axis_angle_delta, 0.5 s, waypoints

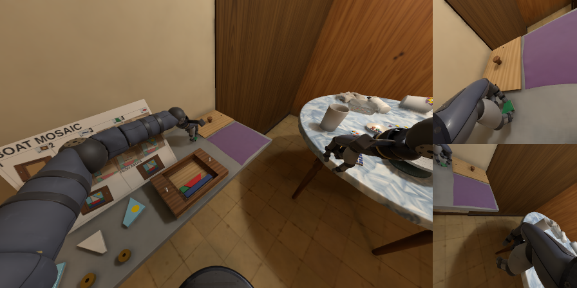R 417 -358 174, 0 0 -100, 100 0 0, 15, tips 15 26 124, 15 68 125, 7 44 74, -10 40 66, -21 39 59. L 732 115 16, 0 0 -100, -96 27 0, 10, tips 15 -29 124, 16 -65 125, 6 -44 70, -10 -40 61, -21 -40 56. Base. Camera 133 -1 522, 73 0 -68, -1 -100 0

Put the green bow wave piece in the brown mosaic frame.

right position: 0.0 0.0 0.0; rotation: 0.54 -0.09 0.83 0.5; gripper: 1.4; thumb: 0.0 0.0 0.0; index: 0.0 -0.1 0.0; middle: 0.0 0.0 0.0; ring: 0.0 0.0 -0.1; little: 0.0 0.0 -0.1
left position: -1.2 -0.3 5.7; rotation: -0.40 0.58 0.71 0.4; gripper: 0.0; thumb: 0.1 -1.1 -0.3; index: 0.1 1.1 -0.3; middle: 0.0 0.0 -0.5; ring: 0.0 0.0 -0.4; little: 0.0 0.0 -0.3
base: 0.0 0.0 0.0
